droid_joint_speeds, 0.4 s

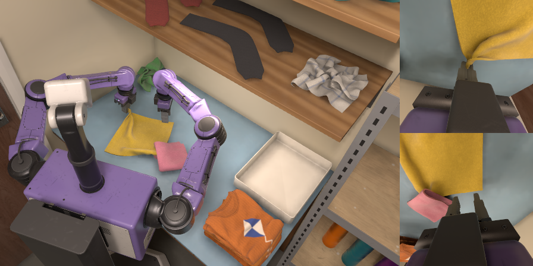R joints 105 8 72 65 -39 -99 -16, 575 -10 101, -1 1 -100, 99 17 -1, 35. L joints 103 31 68 77 -53 -98 -29, 597 199 52, 3 14 -99, -98 22 0, 3. Torso joints 641. Base. Camera -357 -411 1189, 63 16 -76, 30 -95 4

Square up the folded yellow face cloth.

[-0.10, -0.12, -0.04, -0.25, -0.04, 0.03, -0.06, 0.66, 0.00, 0.00, 0.00, 0.00, 0.00, 0.00, 0.00, 0.97, 0.000, 0.000, 0.000, 0.000]
